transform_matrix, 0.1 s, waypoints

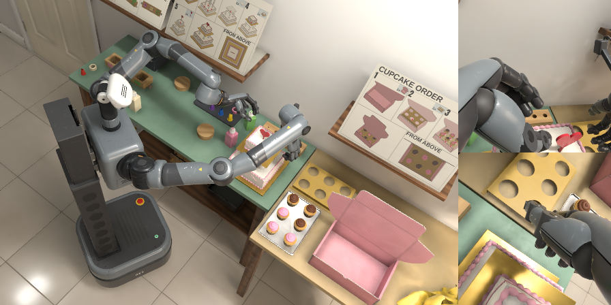R 678 -288 197, -19 43 -88, 38 -80 -47, 0, tips 67 95 79, 27 81 105, 6 85 111, -16 79 105. L 587 -159 308, 37 -70 -61, -89 -45 -3, 29, tips 16 -24 124, 26 -69 125, 6 -69 125, -13 -40 67. Base. Camera -156 -1057 1632, 35 47 -81, 87 -47 10
right matrix: 0.905 0.378 -0.192 0.678 0.424 -0.795 0.433 -0.288 0.011 -0.474 -0.881 0.197; gripper: 0.000; thumb: 0.067 0.095 0.079; index: 0.027 0.081 0.105; middle: 0.006 0.085 0.111; ring: -0.016 0.079 0.105
left matrix: 0.256 -0.891 0.374 0.587 -0.551 -0.452 -0.701 -0.159 0.794 -0.027 -0.607 0.308; gripper: 0.029; thumb: 0.016 -0.024 0.124; index: 0.026 -0.069 0.125; middle: 0.006 -0.069 0.125; ring: -0.013 -0.040 0.067
base: 0.000 0.000 0.000

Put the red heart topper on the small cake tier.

right matrix: 0.906 0.378 -0.192 0.678 0.424 -0.795 0.433 -0.289 0.011 -0.474 -0.881 0.197; thumb: 0.066 0.095 0.079; index: 0.027 0.081 0.104; ring: -0.015 0.079 0.106
left matrix: 0.259 -0.892 0.370 0.587 -0.556 -0.451 -0.698 -0.156 0.790 -0.024 -0.613 0.311; gripper: 0.030; thumb: 0.017 -0.023 0.124; index: 0.025 -0.069 0.125
base: 0.000 0.000 -0.001
